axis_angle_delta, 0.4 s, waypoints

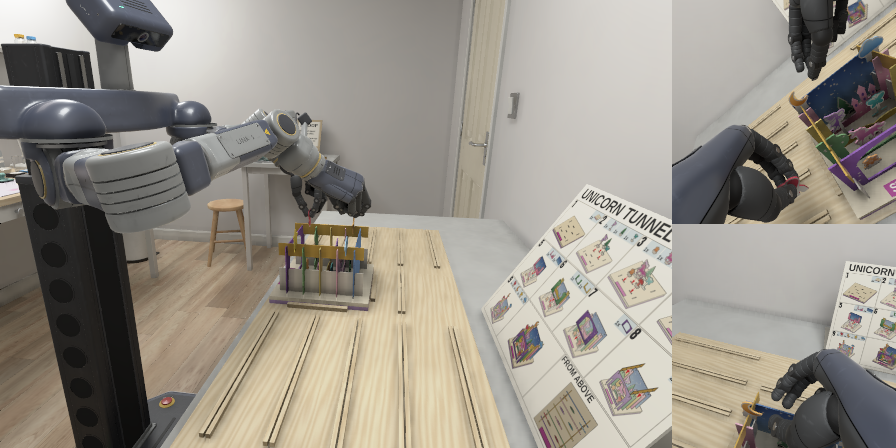R 524 15 978, 6 53 -85, 100 -5 3, 13, tips 15 33 124, 24 61 125, 6 61 125, -10 40 65, -21 39 59. L 415 126 938, 6 0 -100, -100 1 -6, 0, tips 15 -41 124, 24 -53 125, 6 -53 125, -10 -42 56, -22 -42 51. Base. Camera 606 -808 1197, -13 95 -29, 99 14 1

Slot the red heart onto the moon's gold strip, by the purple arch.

right position: -2.7 -9.0 1.4; rotation: -0.99 0.13 0.08 7.0; gripper: 1.3; thumb: 0.0 0.0 0.0; middle: 0.0 -0.1 0.0; ring: 0.0 0.0 0.0; little: 0.0 0.0 0.0
left position: 0.5 -2.7 2.5; rotation: 0.45 -0.42 -0.79 0.2; thumb: 0.1 -1.1 -0.4; index: -0.1 0.5 -0.2; middle: -0.1 0.6 -0.2; ring: 0.0 0.0 0.0; little: 0.1 0.0 0.0
base: 0.0 0.0 0.0
